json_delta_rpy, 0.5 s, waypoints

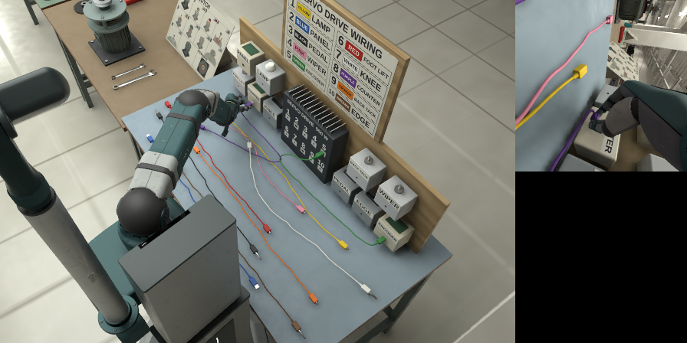R 451 -663 857, -14 -80 -58, 98 -18 1, 3, tips 17 33 125, 16 59 125, 7 45 63. Base. Camera -527 184 2158, 44 -40 -80, -68 -73 0

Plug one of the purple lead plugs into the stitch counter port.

{"arm": {"position": {"x": 2.9, "y": 17.8, "z": -0.2}, "rotation": {"roll": -0.1, "pitch": -0.2, "yaw": 1.1}, "grip": 0.00, "thumb": {"thumb_x": 0.0, "thumb_y": 17.0, "thumb_z": -6.0}, "index": {"index_x": 2.7, "index_y": -15.3, "index_z": -5.6}, "middle": {"middle_x": 0.0, "middle_y": 0.1, "middle_z": 0.0}}, "base": {"forward": -0.1, "left": 0.0, "turn_left": -0.1}}
